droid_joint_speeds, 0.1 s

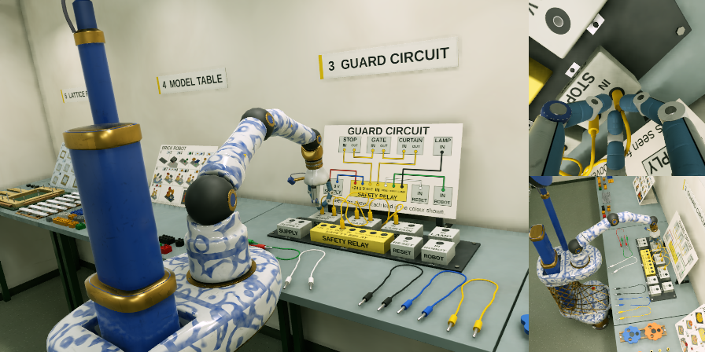R joints -21 64 -19 53 20 56 -10, 708 151 827, 16 4 -99, 96 24 17, 10, tips 0 -15 146, 11 6 145, -10 4 144. Torso joints 499. Base. Camera -553 -697 1322, 73 64 -24, 63 -77 -12

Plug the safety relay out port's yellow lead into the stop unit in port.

[-0.01, -0.04, 0.00, 0.05, -0.01, 0.00, 0.00, 0.77, 0.000, 0.000, 0.000, 0.000, 0.000, 0.000, -0.027, 0.023, -0.003, 0.001, 0.000, 0.000, 0.00]
